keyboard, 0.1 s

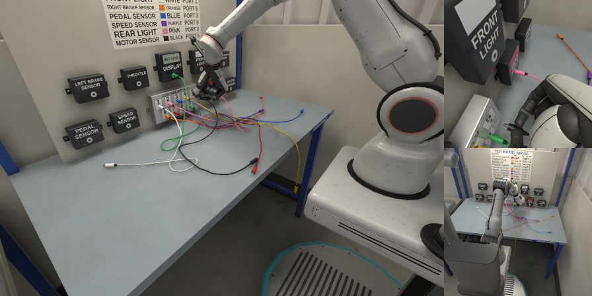R -108 327 987, -57 82 6, 61 37 71, 0, tips 25 52 155, 26 78 157, 9 64 88, -15 62 78, -32 60 71. Base. Camera 422, -1 52 86, 100 2 0

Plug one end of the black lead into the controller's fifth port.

> index 0 1 0 middle 0 0 1 little 0 -1 1
